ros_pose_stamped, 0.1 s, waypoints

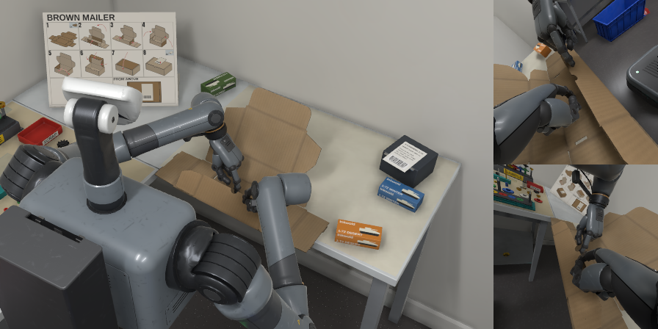R 495 -72 850, -12 12 -99, 70 72 1, 0, tips 35 77 94, 29 109 121, 6 40 64, -13 37 59. L 599 97 827, 1 22 -97, 5 97 22, 0, tips 36 -78 95, 30 -110 120, 6 -40 65, -13 -38 60. Base. Camera -505 -554 2035, 66 34 -67, 48 -88 2
right_pose: {position: {x: 0.4946, y: -0.0719, z: 0.8501}, orientation: {x: -0.375, y: -0.923, z: -0.034, w: 0.076}}
right_gripper: {position: 0.0000}
right_thumb: {thumb_x: 0.0352, thumb_y: 0.0773, thumb_z: 0.0942}
right_index: {index_x: 0.0294, index_y: 0.1088, index_z: 0.1209}
right_middle: {middle_x: 0.0056, middle_y: 0.0404, middle_z: 0.0644}
right_ring: {ring_x: -0.0130, ring_y: 0.0374, ring_z: 0.0592}
left_pose: {position: {x: 0.5991, y: 0.0968, z: 0.8270}, orientation: {x: 0.023, y: 0.993, z: 0.113, w: 0.004}}
left_gripper: {position: 0.0000}
left_thumb: {thumb_x: 0.0357, thumb_y: -0.0776, thumb_z: 0.0946}
left_index: {index_x: 0.0296, index_y: -0.1102, index_z: 0.1201}
left_middle: {middle_x: 0.0056, middle_y: -0.0398, middle_z: 0.0649}
left_ring: {ring_x: -0.0130, ring_y: -0.0379, ring_z: 0.0597}
base: {forward: 0.0000, left: 0.0000, turn_left: 0.000}

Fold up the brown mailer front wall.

right_pose: {position: {x: 0.4935, y: -0.0752, z: 0.8497}, orientation: {x: -0.392, y: -0.916, z: -0.036, w: 0.084}}
right_thumb: {thumb_x: 0.0355, thumb_y: 0.0769, thumb_z: 0.0940}
right_index: {index_x: 0.0303, index_y: 0.1124, index_z: 0.1199}
right_middle: {middle_x: 0.0056, middle_y: 0.0404, middle_z: 0.0643}
right_ring: {ring_x: -0.0128, ring_y: 0.0366, ring_z: 0.0601}
left_pose: {position: {x: 0.5996, y: 0.0987, z: 0.8141}, orientation: {x: 0.020, y: 0.990, z: 0.138, w: 0.003}}
left_thumb: {thumb_x: 0.0357, thumb_y: -0.0775, thumb_z: 0.0945}
left_index: {index_x: 0.0296, index_y: -0.1097, index_z: 0.1204}
left_middle: {middle_x: 0.0056, middle_y: -0.0398, middle_z: 0.0648}
left_ring: {ring_x: -0.0127, ring_y: -0.0370, ring_z: 0.0601}
